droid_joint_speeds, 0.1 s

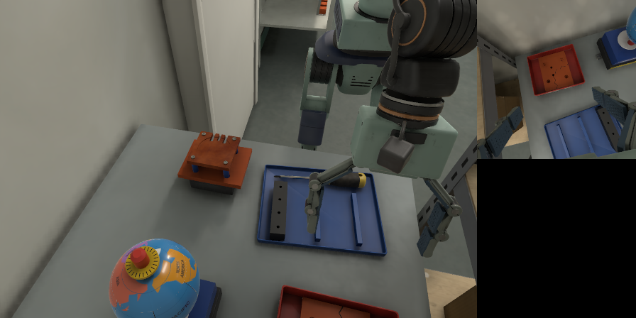R joints 37 46 40 90 -45 36 28, 673 -107 178, 37 -4 -93, -10 -99 0, 138. Torso joints 397. Base. Camera 902 -241 589, -65 -12 -75, -14 99 -3

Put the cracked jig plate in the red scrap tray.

[0.07, -0.15, 0.03, 0.18, 0.04, -0.04, 0.02, 0.00, 0.000, 0.000, 0.000, 0.00]
